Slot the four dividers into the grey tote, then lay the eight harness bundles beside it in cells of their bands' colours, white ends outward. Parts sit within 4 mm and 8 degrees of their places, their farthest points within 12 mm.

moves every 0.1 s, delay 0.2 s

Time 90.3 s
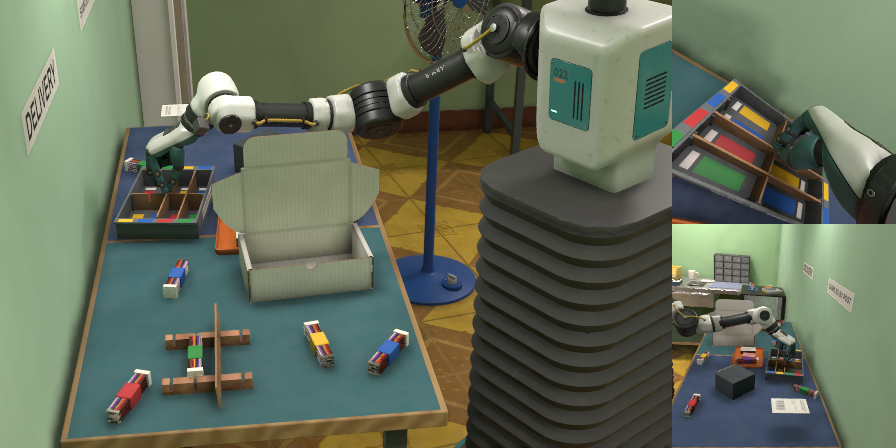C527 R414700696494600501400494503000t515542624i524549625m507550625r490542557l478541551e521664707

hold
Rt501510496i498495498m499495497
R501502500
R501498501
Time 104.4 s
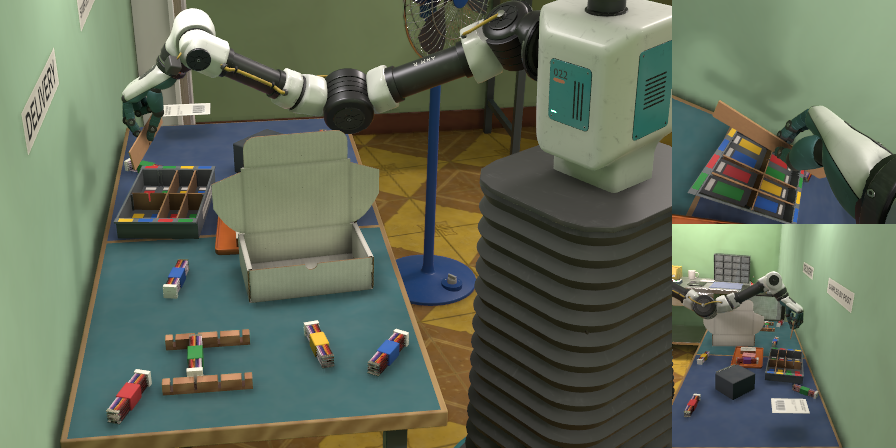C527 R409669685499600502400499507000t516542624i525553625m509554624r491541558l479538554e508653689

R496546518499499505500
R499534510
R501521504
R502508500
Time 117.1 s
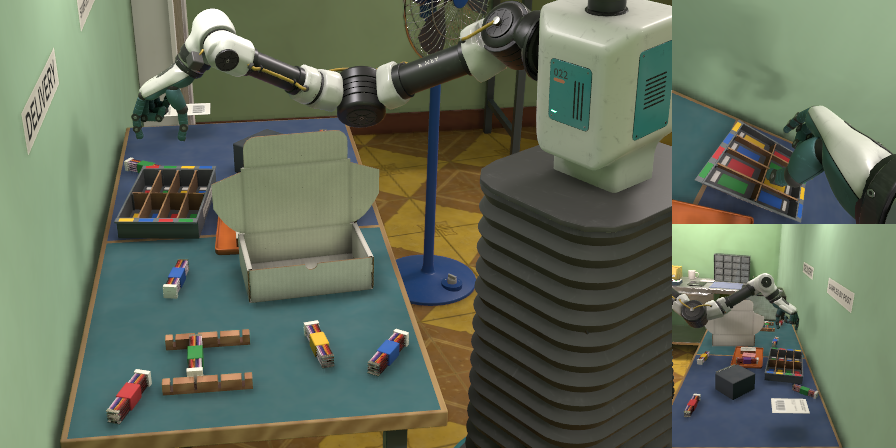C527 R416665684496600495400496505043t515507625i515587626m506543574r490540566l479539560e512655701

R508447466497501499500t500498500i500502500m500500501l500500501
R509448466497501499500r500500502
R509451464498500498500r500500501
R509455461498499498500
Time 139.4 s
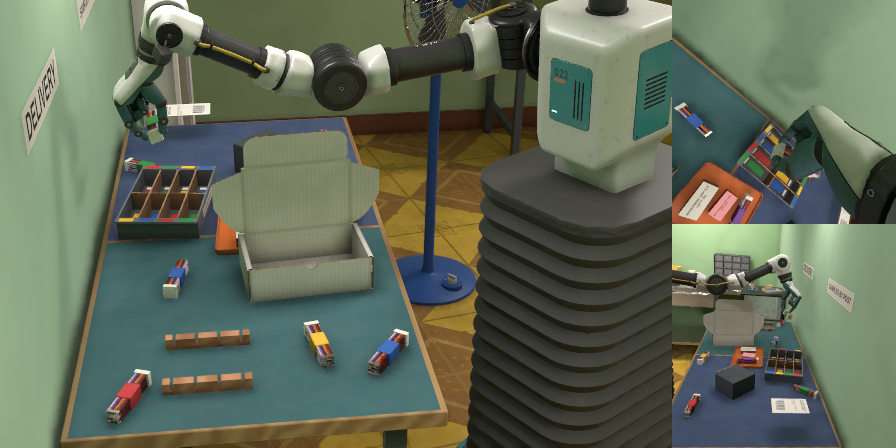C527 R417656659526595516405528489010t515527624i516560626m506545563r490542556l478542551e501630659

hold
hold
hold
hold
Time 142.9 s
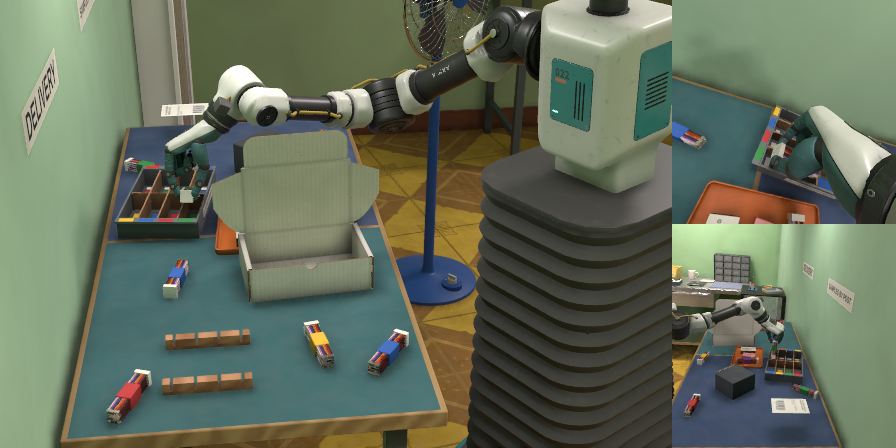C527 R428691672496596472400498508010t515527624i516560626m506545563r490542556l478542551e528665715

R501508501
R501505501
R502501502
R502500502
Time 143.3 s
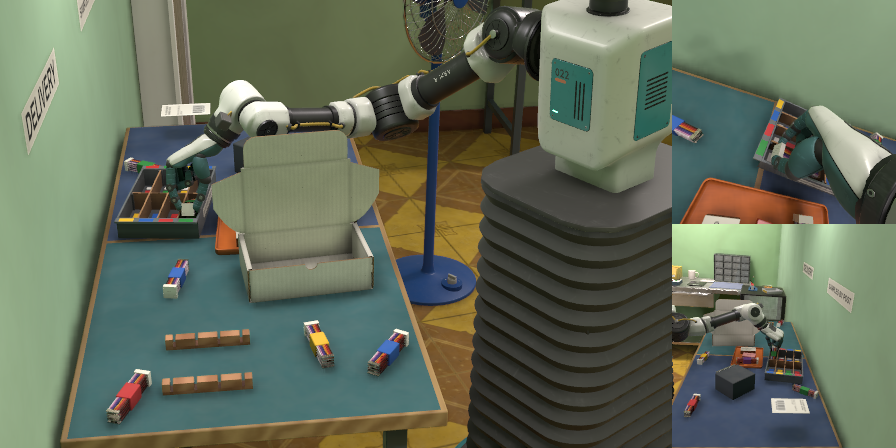C527 R428699672496596472400498508010t515527624i516560626m506545563r490542556l478542551e529668713

hold
hold
R501498500
Rt502517495i502484494
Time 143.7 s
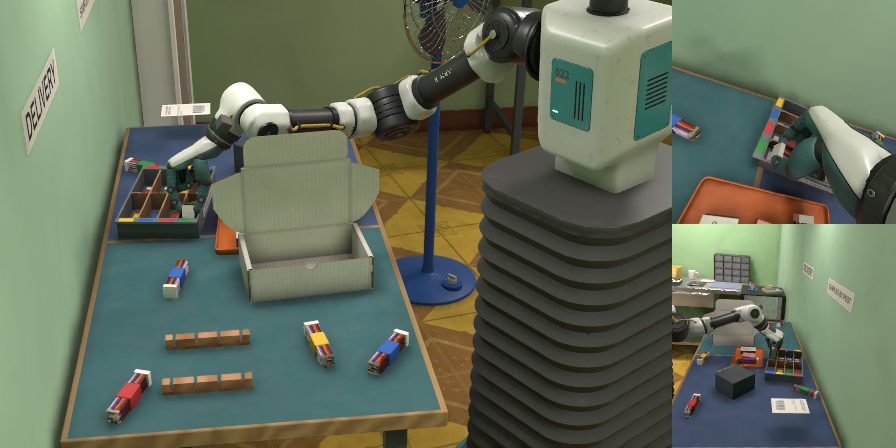C527 R428700673495596472400498508010t516527624i516560626m506545563r490542556l478542551e530668714

Rt501506499i501494499
R502499500t500499500i500501500
Rt500497500i500503500
R501497500t500495500i500504500
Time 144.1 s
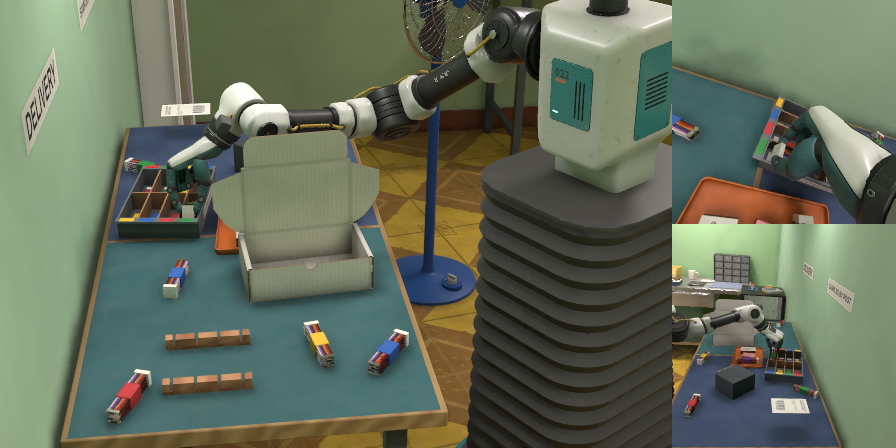C527 R428700673496596472400498508011t516527624i515560626m507545563r490542556l478542551e530668714

R501492499t500483500i500519499m500499505r500500503l501498503
R500484499t500480499i500522499m500499504r500499504l501497504
R499470498501502500500t499489500i499516499m500499509r500498507l500499504
R496458497502503498500t499498500m500500506r500500504l501498503
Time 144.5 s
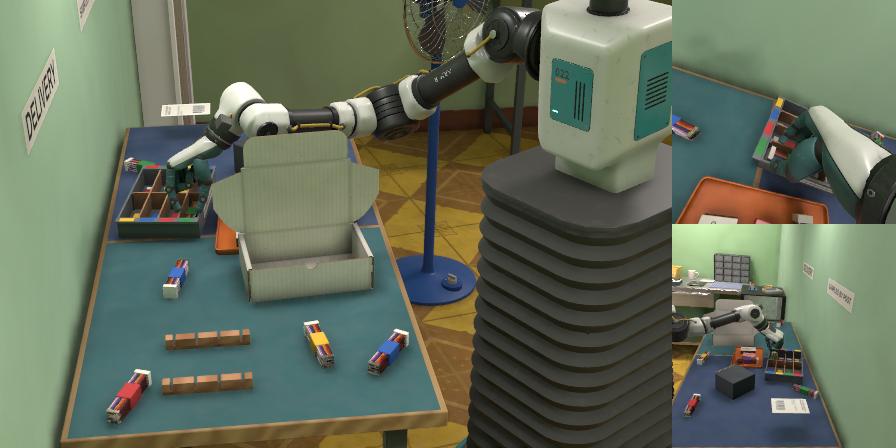C527 R428699673496596472400498508021t516521625i516568626m507544563r490542556l478542551e529668714

R493448495503505497500m500500506r500500504l501498503
R491444494504506497500r500500502l501499503
R490442494505507496500r500500502
R489441496505508496500m500500501r500500502
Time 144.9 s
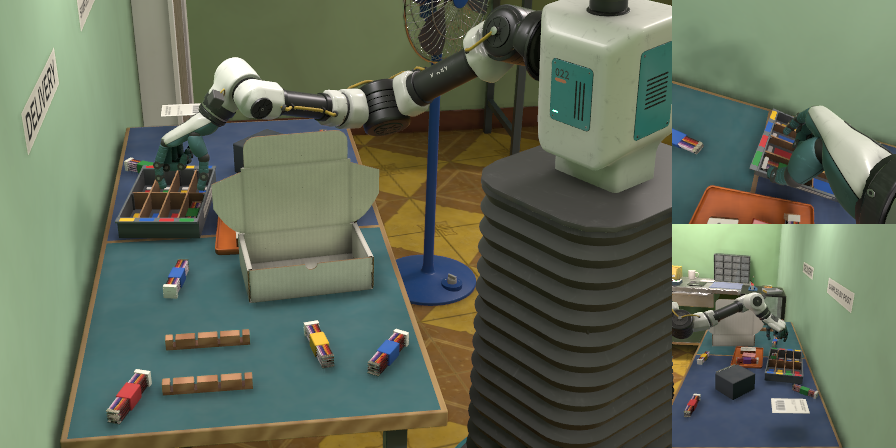C527 R426687672496596474401499511039t515509624i515583625m507543572r490541562l478539556e524664710

R489442496505509496500l500500501
R489441495504509496500r500499501l500500501
R491444490504508496500i500499500r500499501
R494445484504507496500
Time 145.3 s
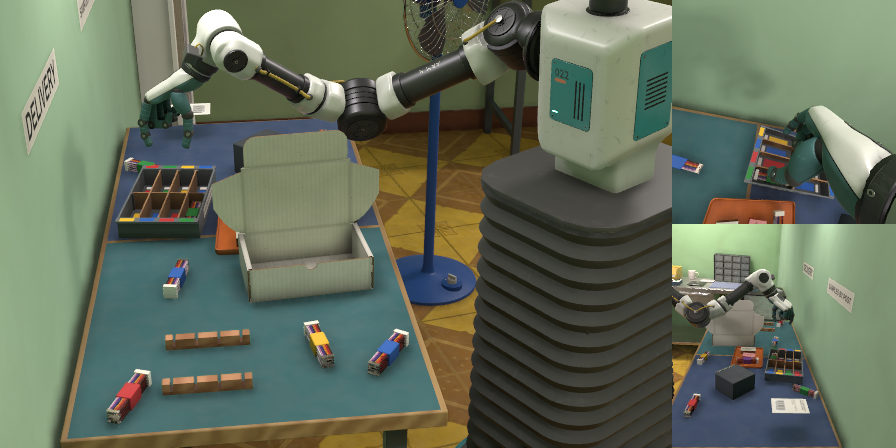C527 R421662671499598481403504524038t515510624i515583625m506543574r490541565l479539559e511657691

R498449474504507496500
R500454465503507497500
R502464456503507500500
R504473450502507502500
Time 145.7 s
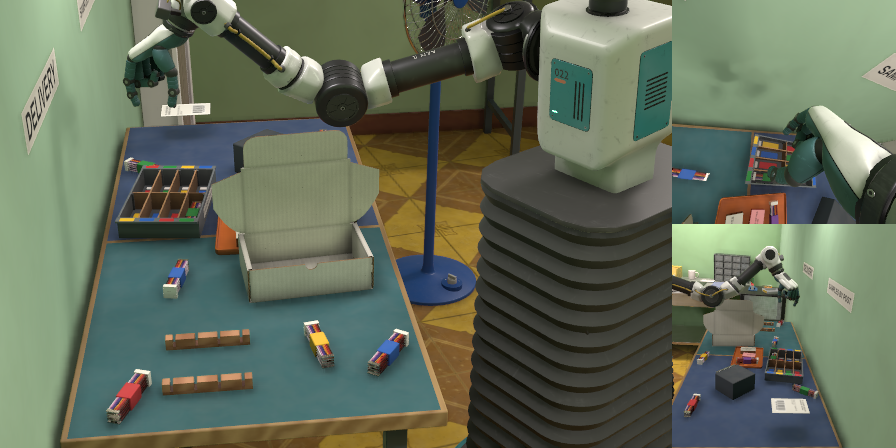C527 R418641665504599485406509534038t515510624i515583625m506543574r490540566l479539559e502640669

R506485447500507504500
R508493445499506506500
R510499443498506507500
R512499443497505507500
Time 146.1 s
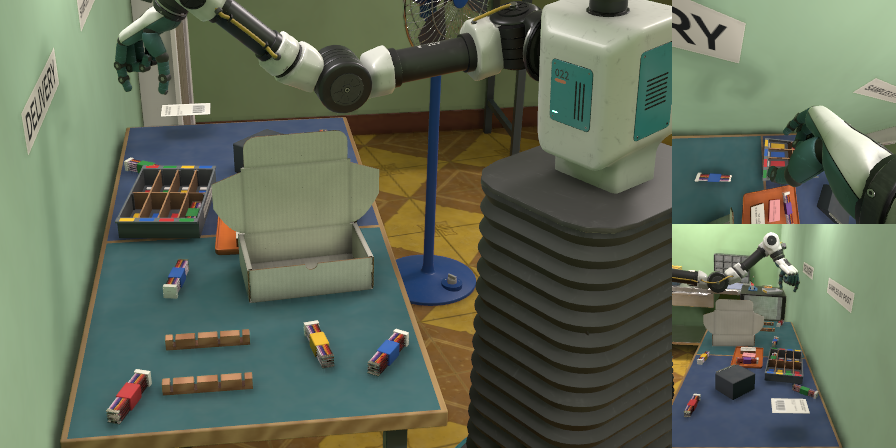C527 R418630646501599487410507543038t515510624i515583625m506543574r490540566l479539559e503629651

R515499445497505506500
R516498448496504506500
R514498459497504505500
R511498472497502504500
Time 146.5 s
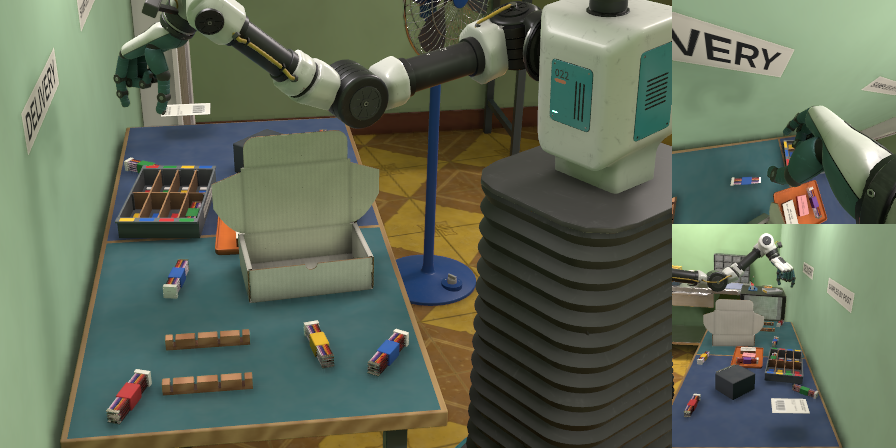C527 R422630623491598484413500550038t515510624i515583625m506543574r490540566l479539559e509631637

R507498486
hold
R502498500500500500500
hold
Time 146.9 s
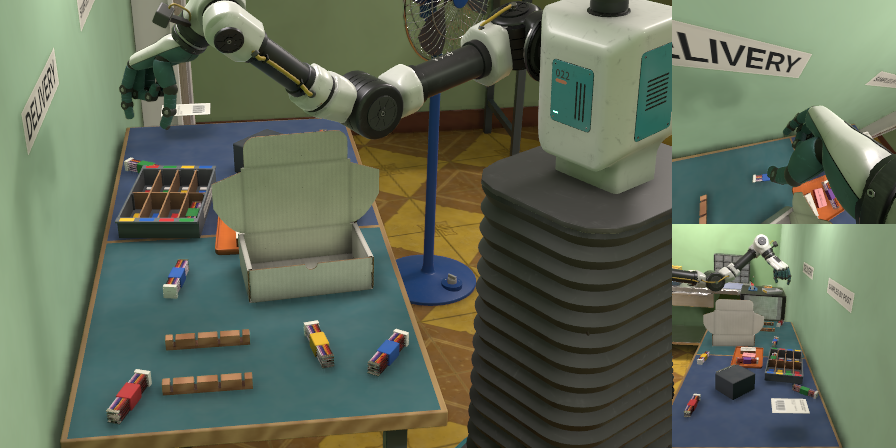C527 R426630610485597481415497553038t515510624i515583625m506543574r490540566l479539559e513633630

R502498499
B502500505
B509501518
B518503535
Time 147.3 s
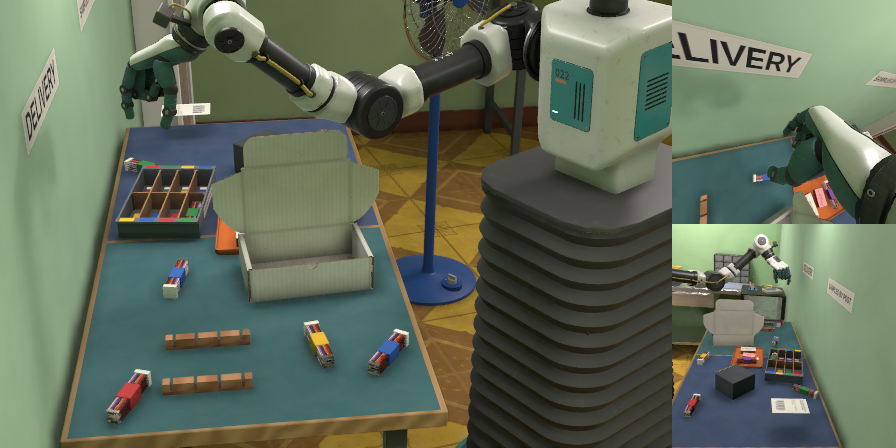C527 R426630610485597481415498553038t515510624i515583625m506543574r490540566l479539559e514633630

B525504550
B529505559
B530505561
B526504554
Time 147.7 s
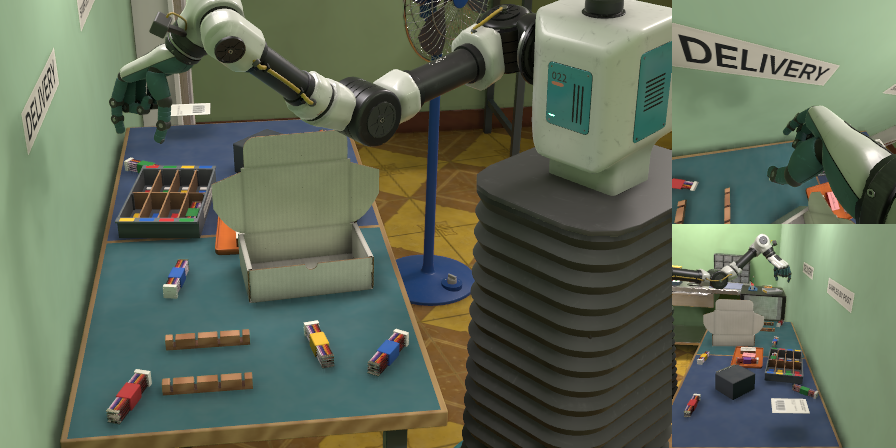C527 R425630589487597479411498545038t515510624i515583625m506543574r490540566l479539559e511632616

B519503541
B510502522
hold
hold
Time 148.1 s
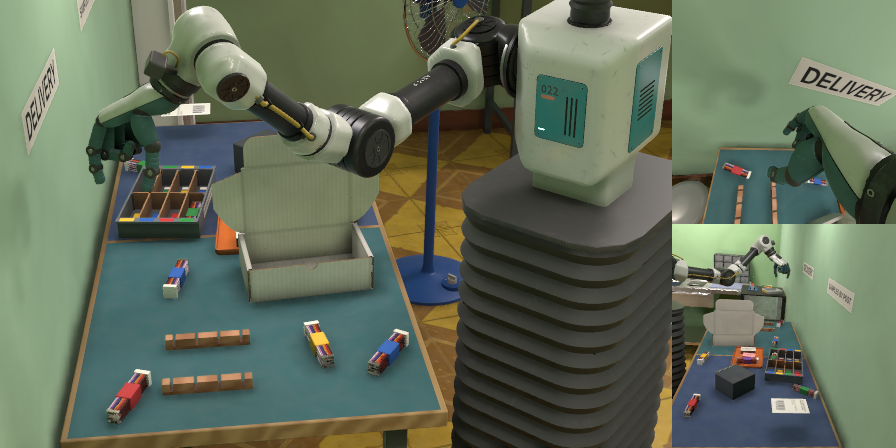C527 R428631550491597478405498530038t515510624i515583625m506543574r490540566l479539559e508633591

hold
hold
hold
hold
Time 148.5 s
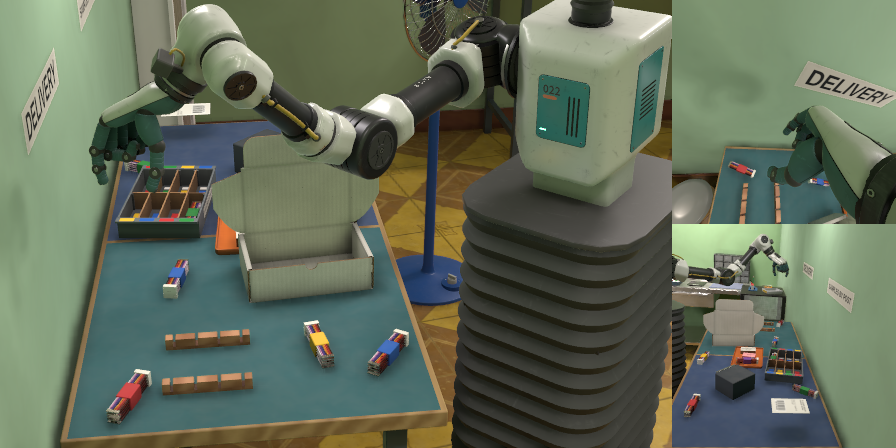C527 R429629549491597477404497529038t515510624i515583625m506543574r490540566l479539559e508633590

hold
hold
hold
hold
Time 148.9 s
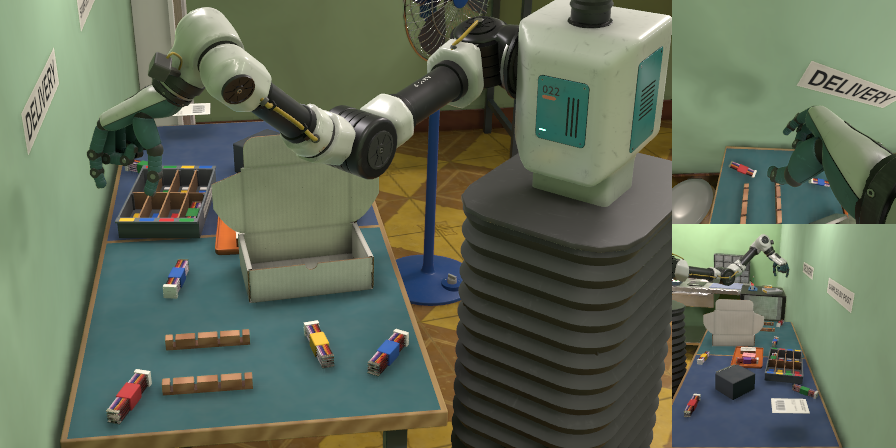C527 R429630548491597478404498529038t515510624i515583625m506543574r490540566l479539559e508633590

R502500500
R501508500
R501519500
R500536501
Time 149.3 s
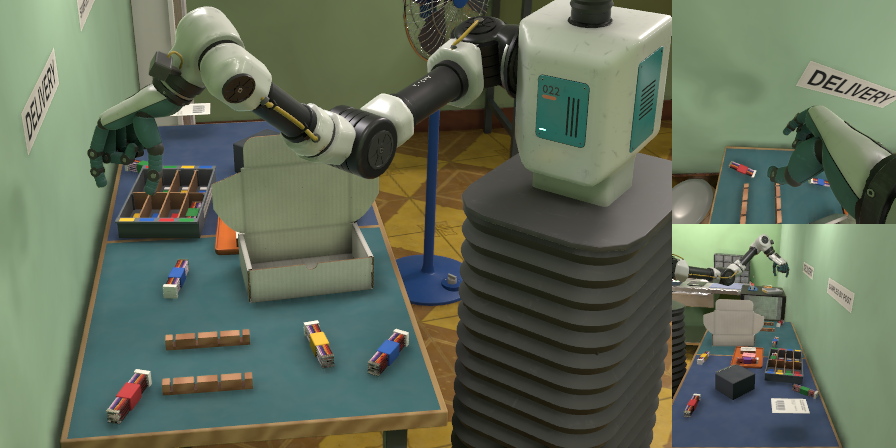C527 R429630548491597478404498529038t515510624i515583625m506543574r490540566l479539559e508633590

R500549501
R499558501
R499558500499499501500
R499559501
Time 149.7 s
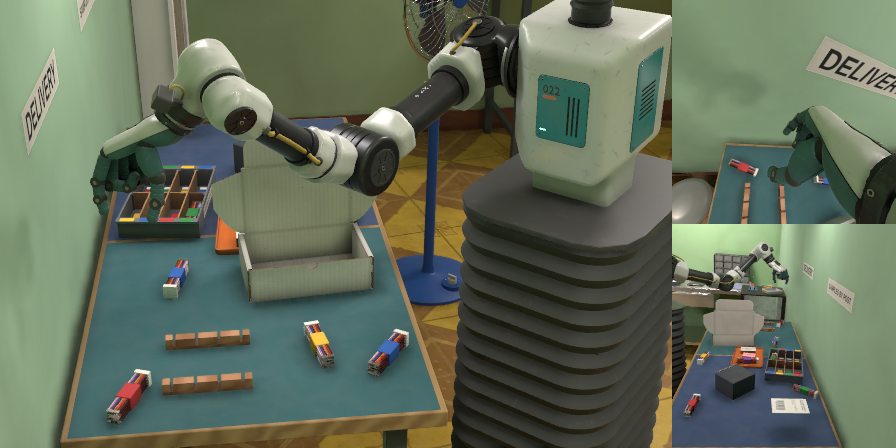C527 R428644548491597478404498529038t515510624i515583625m506543574r490540566l479539559e510643592

R500559501
R500559502
R500559501
R499558502499500501500
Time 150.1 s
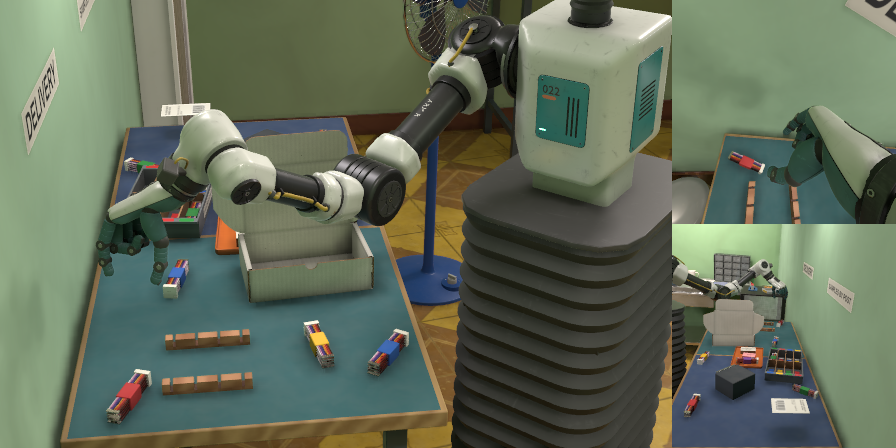C527 R427668548490597477404497528038t515510624i515583625m506543574r490540566l479539559e513657597

R500555502
R500543502
R501530501
R501513500
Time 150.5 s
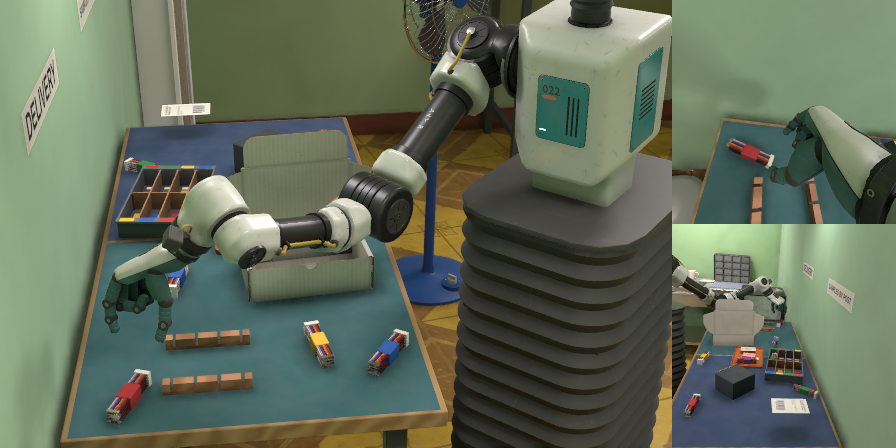C527 R427692549490597476404497528038t515510624i515583625m506543574r490540566l479539559e517667603

hold
hold
hold
hold
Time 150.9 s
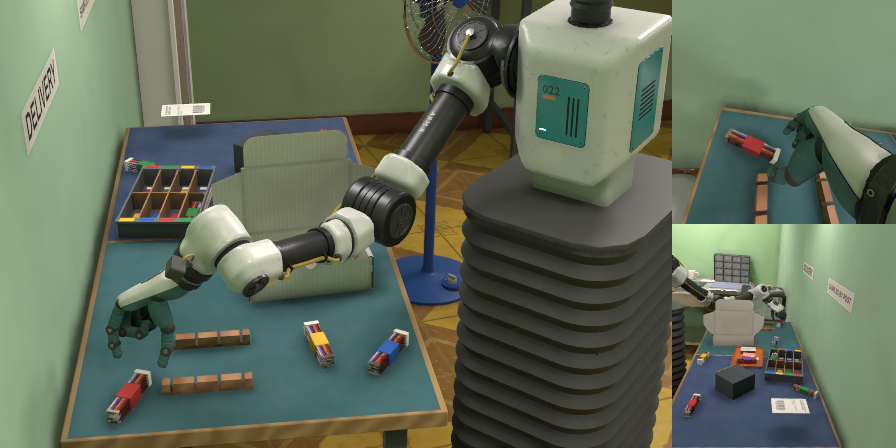C527 R426701549490597476404497528038t515510624i515583625m506543574r490540566l479539559e518669604

R502501500t500504500i500495500
R502504501
R502508501t500504500i500495500
R501509501t500504500i500495500
R501511501500499500500t500504500i500495500
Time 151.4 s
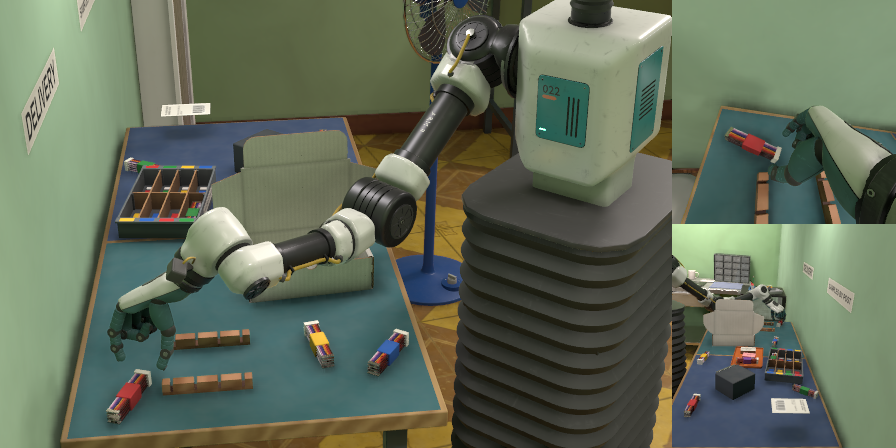C527 R427702549490597476404497528032t515513624i515578625m506543574r490540566l479539559e518669604

R502511500t500504500i500495500
R502508500t500504500i500496500
R502506500t500504500i500496500
Rt500504500i500496500
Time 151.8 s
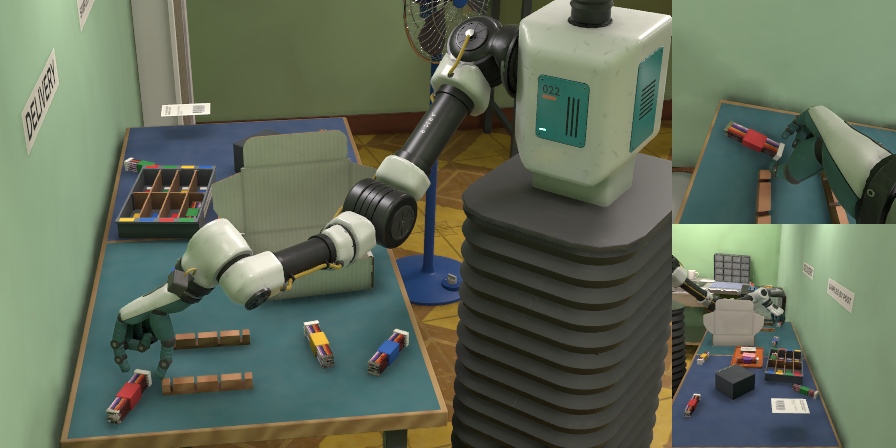C527 R427707549490597476404497527024t515519624i515573625m507543574r490540566l479539559e518670605

Rt500503500i500496500
Rt500504500i500496500
Rt500504500i500496500
Rt500504500i500496500
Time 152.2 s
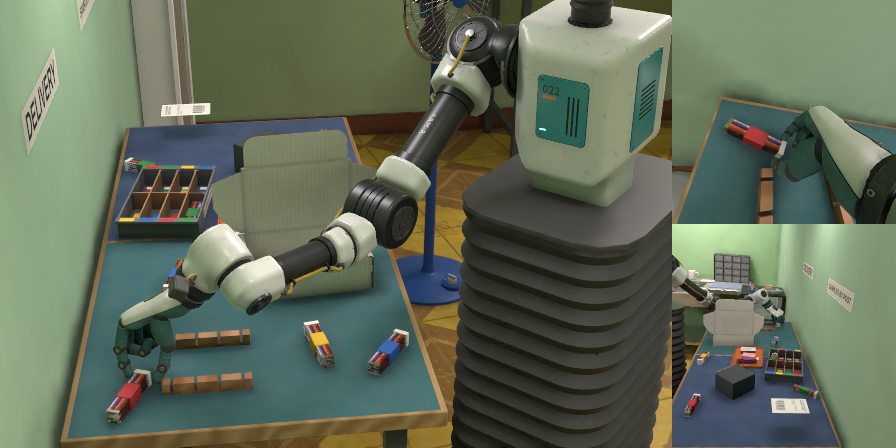C527 R427709549490597476404497527017t515524624i515569625m507543574r490540566l479539559e518671605

Rt500504500i500496500
Rt500504500i500495500
Rt500499500i500497500
Rt500507498i501493498m500500499r500500499
Rt501515495i502486495m500500497r500500497l501501498
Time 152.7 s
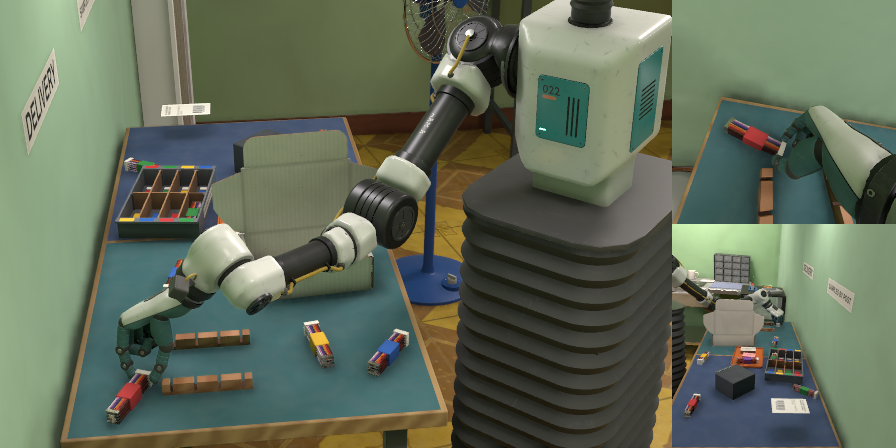C527 R427708549490597476404497527011t515528624i515565625m507543574r490540566l479539559e519671605

Rt502522493i503481493
Rm500500497r500500497l501501497
Rt502521493i503481493m500500497r500500497
Rm500500497r500500497l500500498
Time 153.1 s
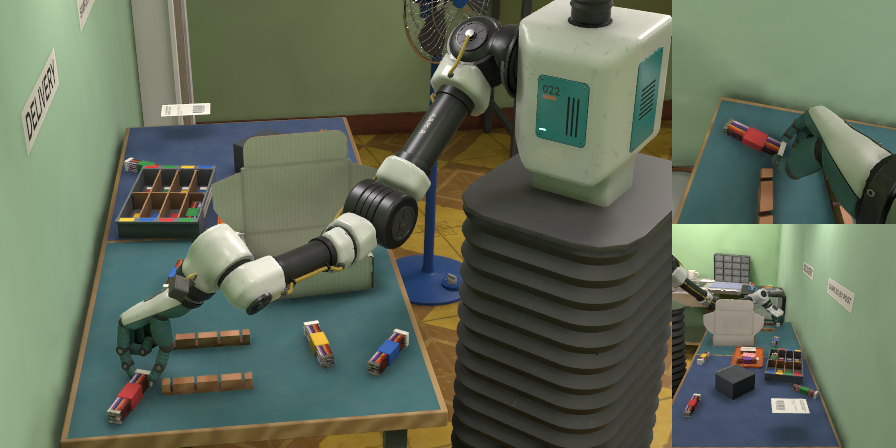C527 R427709549490597476404497527009t515529624i515562625m507544572r490540564l479539558e519671605

Rm500500497r500500497l500500498
R501494500
R502488500m500500497r500501497l500501498
R504477497
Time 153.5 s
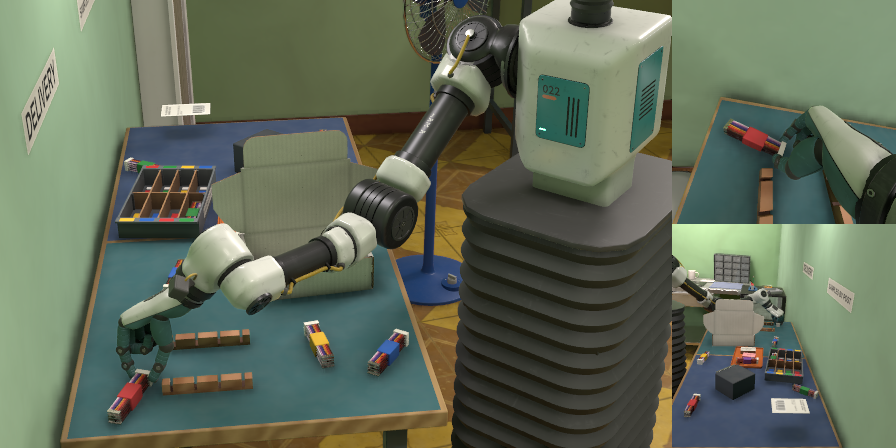C527 R427708549490597476404497527008t515530624i515562625m507544568r490540561l479540555e519671605

R509465492501500499500m500500497r500501498l500501498
R515454485503500497500
R521447480504500496500m500501498r500501498l500501498
R524445476504499495500
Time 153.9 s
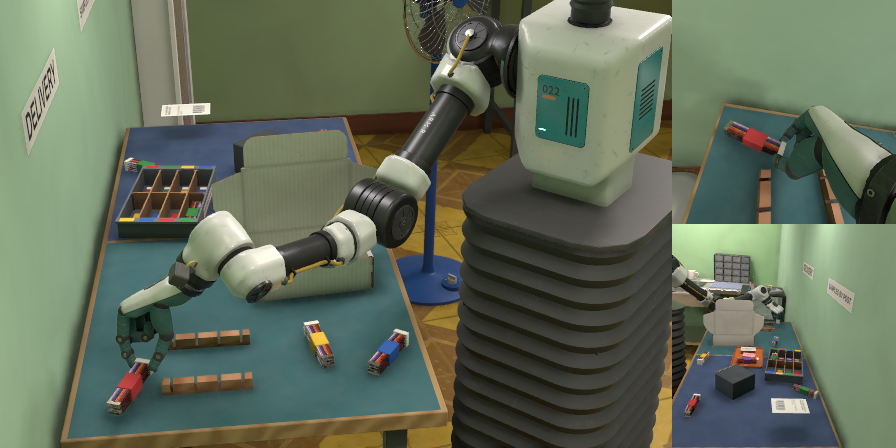C527 R428701548490597476404497527008t515530624i515562625m507544565r490541558l479541553e519669603

R525445476504499495500
R525446476504499495500m500501499r499502499
R525447477504499495500
R526445477504499495500
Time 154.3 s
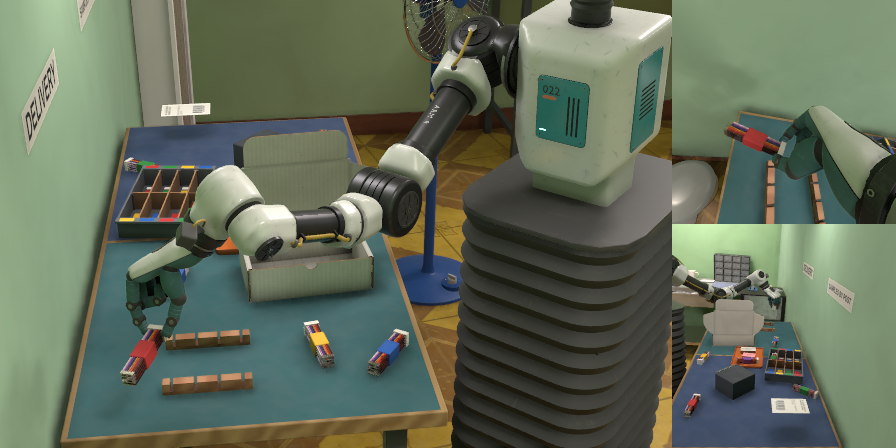C527 R436680539497598481404502526009t515530624i515562625m507545563r490542556l478542551e519658593

R526445478504500495500
R526445478504499495500
R525447478504499495500
R522454481504499495500
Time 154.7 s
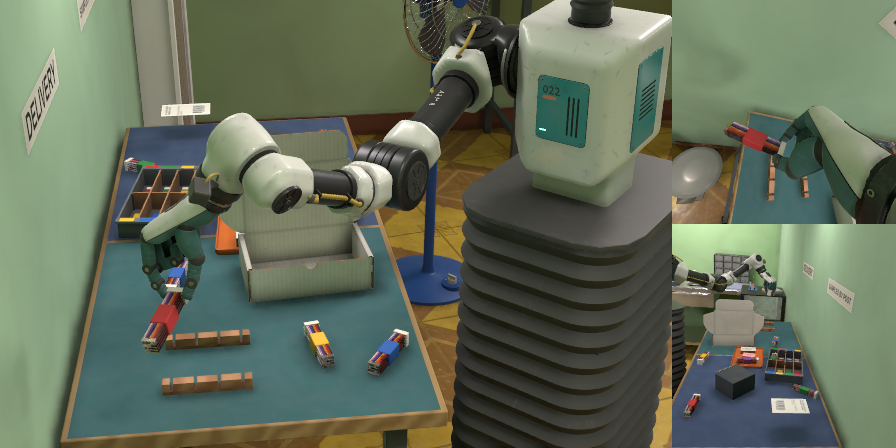C527 R445662531503599486404506526009t515530624i515562625m507546563r490543556l478542551e521641583

R517465487
R511480494501500498500
R506490498
R502496500
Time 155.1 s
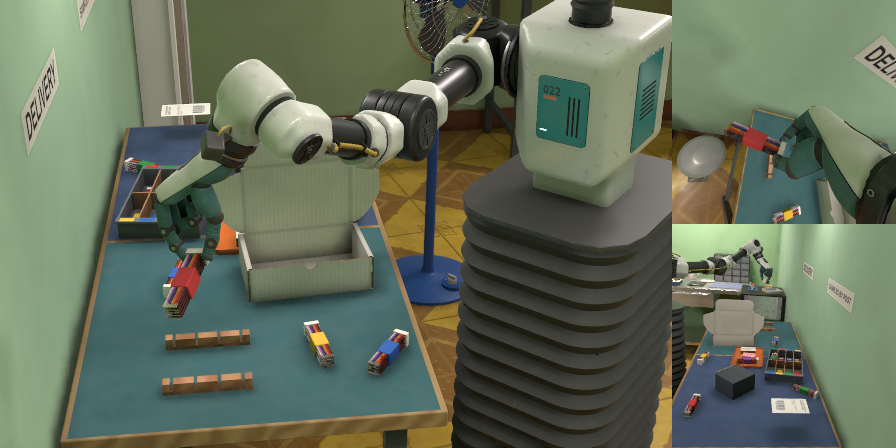C527 R455642523510599492404511525009t515530624i515562625m507546563r490543556l478542551e523620578

hold
hold
hold
B498498499
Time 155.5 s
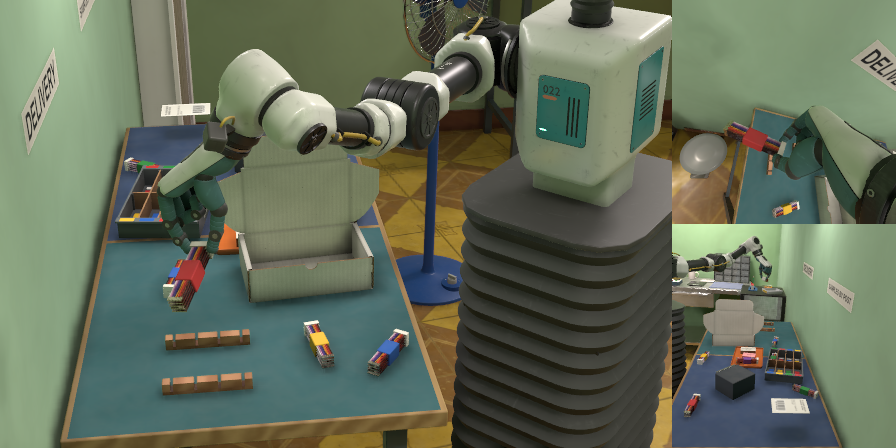C527 R456640522511599492404512526009t515530624i515562625m507546563r490543556l478542551e523617577

B495493497
B491488494
B487484492
B483479490
B479475488
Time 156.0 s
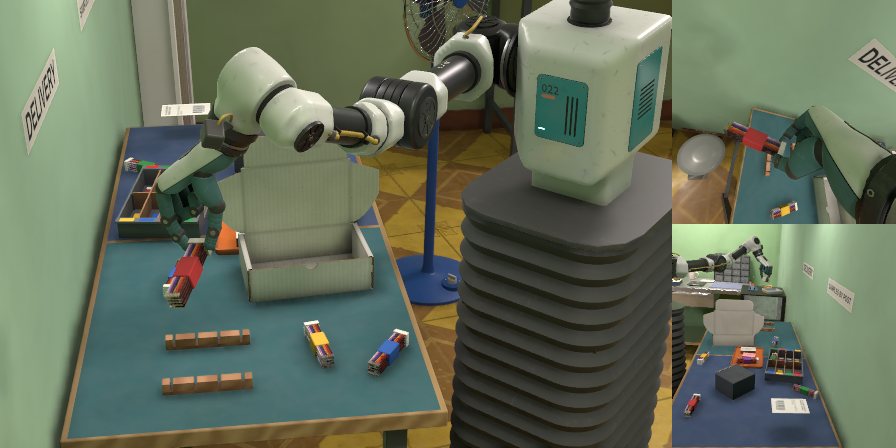C527 R454640525510599492404512526009t515530624i515562625m507546563r490543556l478542551e522617581

B477472487
B474468485
B471464483
B469463482
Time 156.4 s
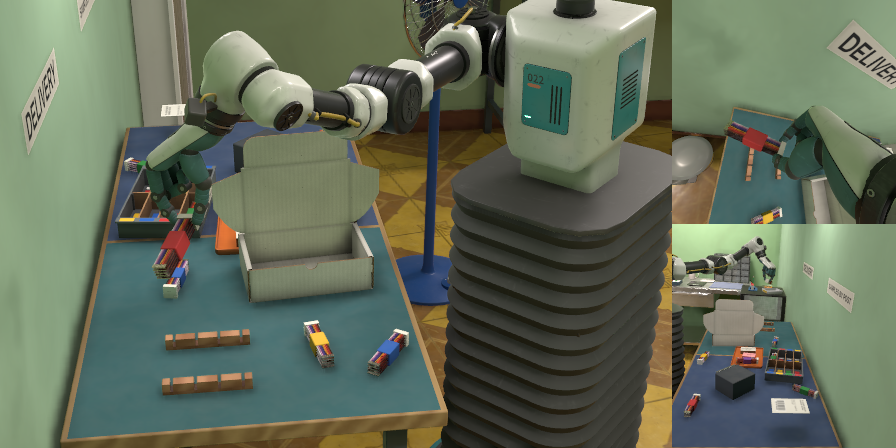C527 R448640544510599492405512530009t515530624i515562625m507546563r490543556l478542551e518617597

B468461481
B467459480
B465457480
B465457480
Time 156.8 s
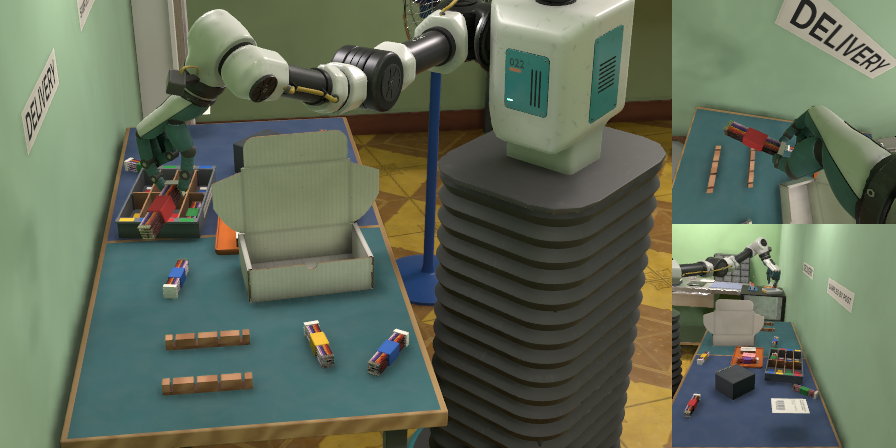C527 R440640573510599491407512535009t515530624i515562625m507546563r490543556l478542551e512617622

B465458480
B466459480
B467460481
B468461481
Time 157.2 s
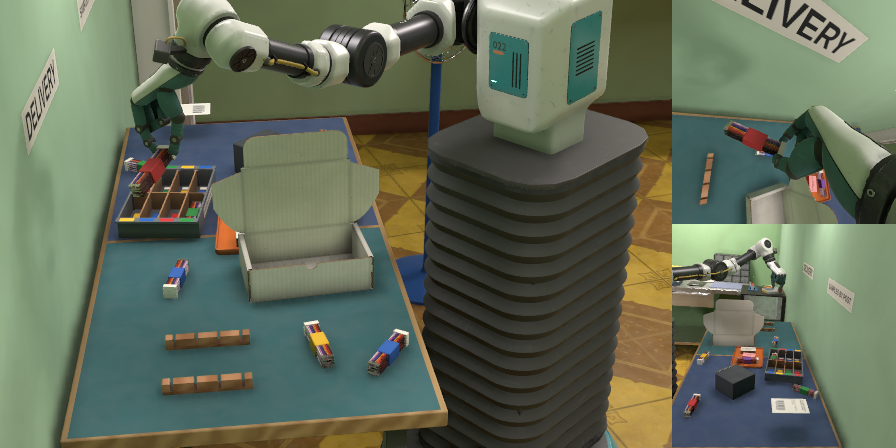C527 R432640606509599490409512540009t515530624i515562625m507546563r490543556l478542551e507617650

B470463482
B472466484
B475470485
B478473487
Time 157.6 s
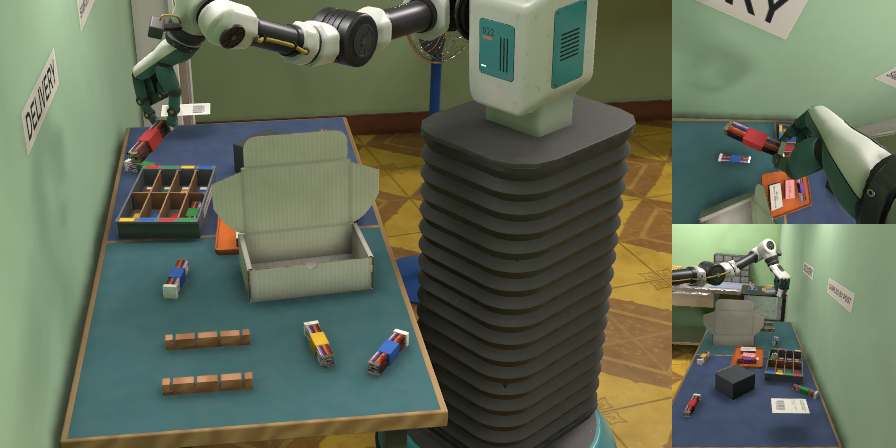C527 R427640637509599490412512545009t515530624i515562625m507546563r490543556l478542551e505617677

B481477489
B485481491
B488485493
B492490495
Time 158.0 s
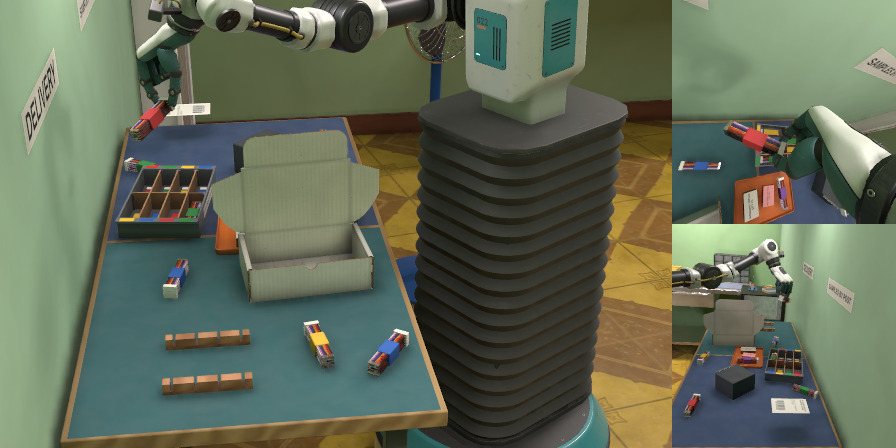C527 R424640659508599490413512549009t515530624i515562625m507546563r490543556l478542551e504617696

B496495498
Rt503520494i503480493
hold
hold
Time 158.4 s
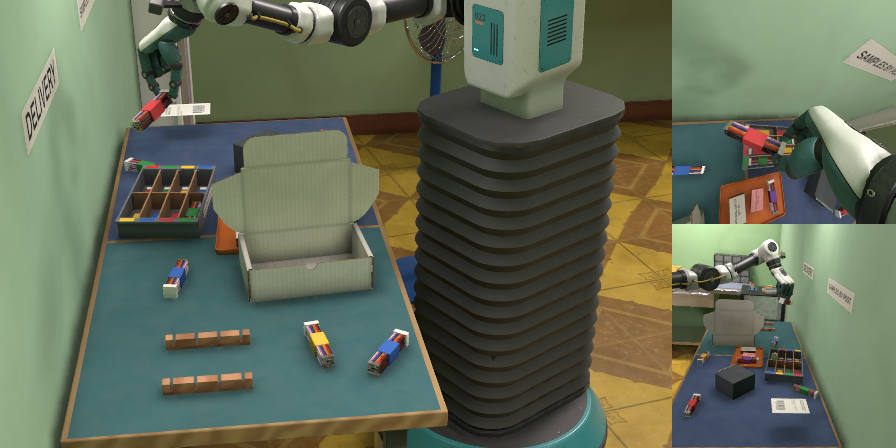C527 R423640668508599489414512550009t515530624i515562625m507546563r490543556l478542551e503616703

hold
hold
hold
hold
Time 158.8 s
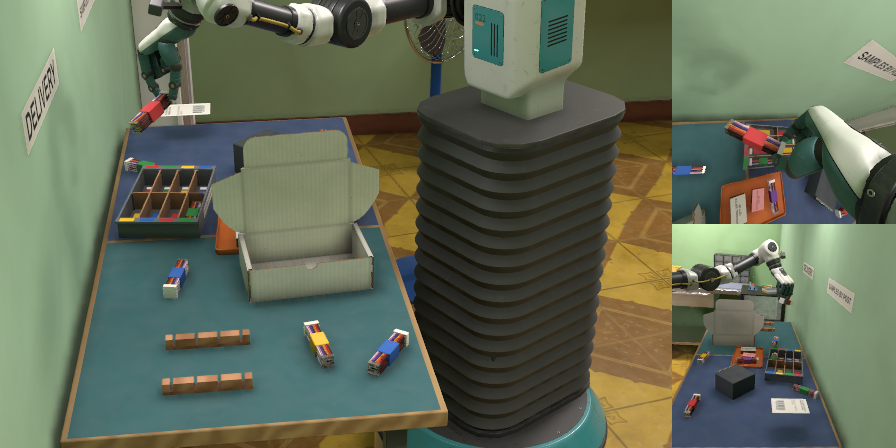C527 R423640667508599490414512550009t516530624i515563625m507546563r490543556l478542551e503617703

hold
hold
hold
R502499501
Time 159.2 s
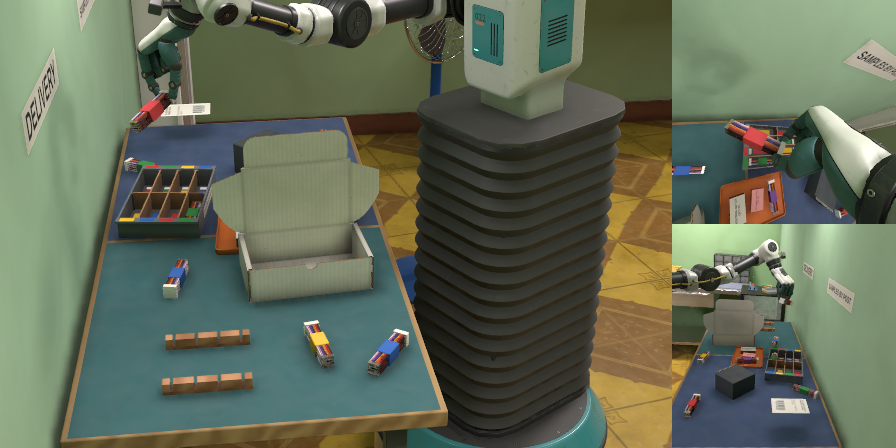C527 R423640667508599490414512550009t516530624i515563625m507546563r490543556l478542551e503617703

R499503506500498501500
R496509513501496501500
R491519524501494501500
R487527534502491502500
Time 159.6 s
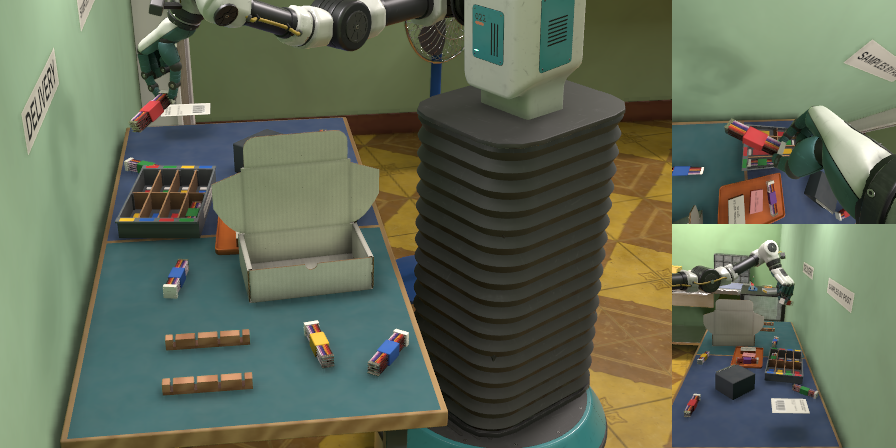C527 R423641669508599490413512549009t516530624i515563625m507546563r490543556l478542551e503618703

R484534542502489503500
R483535544502488503500
R483535545503488503500
R483535545503488504500
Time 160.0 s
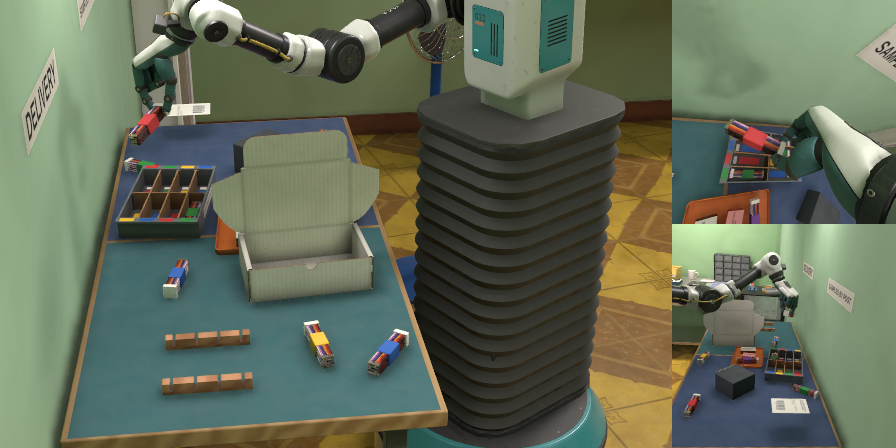C527 R417653683506600493408508537009t516530624i515563625m507546563r490543556l478542551e500636709

R484535545503488504500
R484534545503488504500
R484534545503488504500
R484534544503489504500
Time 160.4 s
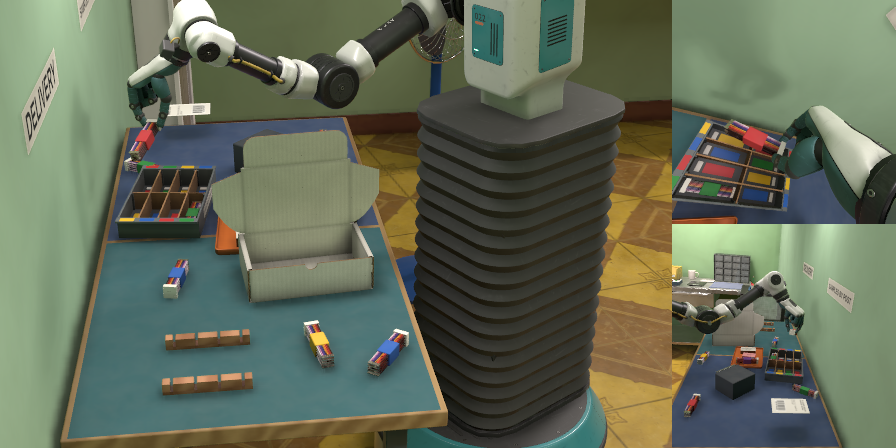C527 R409667701502600498402503521009t516530624i515563625m507546563r490543556l478542551e498654723

R487533539502490504500
R490531531502492503500
R495524519501495502500
R498517509
